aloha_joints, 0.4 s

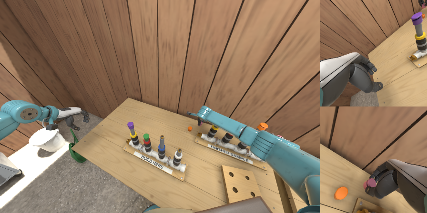R joints 45 38 -57 69 17 -67 84, 558 -391 82, 1 -1 -100, 68 -73 1, 22, tips 15 27 124, 21 65 125, 4 63 125. L joints 58 62 -59 95 73 -53 1, 531 324 257, 1 0 -100, -89 46 -1, 36, tips 15 -21 125, 21 -72 126, 4 -73 126. Torso joints 398. Base. Camera 122 -15 700, 72 -13 -68, -17 -98 0
[1.018, 1.086, -1.026, 1.666, 1.275, -0.922, 0.026, 0.38, 0.015, -0.021, 0.125, 0.021, -0.072, 0.126, 0.004, -0.073, 0.126, 0.782, 0.668, -0.990, 1.204, 0.304, -1.175, 1.458, 0.23, 0.015, 0.027, 0.124, 0.021, 0.065, 0.125, 0.004, 0.063, 0.125, 0.398, 0.000, 0.000, 0.000]

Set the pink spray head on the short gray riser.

[1.017, 1.085, -1.026, 1.666, 1.273, -0.920, 0.026, 0.38, 0.015, -0.021, 0.125, 0.021, -0.072, 0.126, 0.004, -0.073, 0.126, 0.726, 0.968, -1.030, 1.719, 0.479, -1.037, 1.112, 0.07, 0.016, 0.040, 0.121, 0.021, 0.056, 0.123, 0.004, 0.056, 0.123, 0.399, 0.000, 0.000, 0.000]
